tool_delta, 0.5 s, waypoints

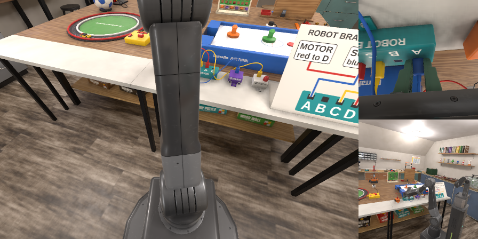R 43 402 738, 21 75 63, -95 0 32, 16. Base. Camera 457, 0 75 66, 100 0 0

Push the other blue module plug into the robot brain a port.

R499500499500500500515 B500500500
